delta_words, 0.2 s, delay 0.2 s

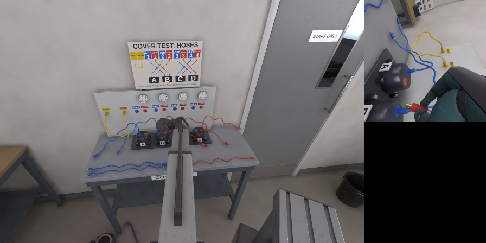R -138 677 868, -10 76 64, -97 -22 11, 0, tips 18 39 120, 16 60 122, 6 33 78, -8 29 72, -17 28 68. Base. Head -64 35. Camera 1696, 0 58 82, 100 0 0

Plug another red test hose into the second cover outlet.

R right 10 down 11 away 54 tipaway 13 ccw 8 tipright 10t502526486i506471487m500500500r500500498l502501502 B500500500
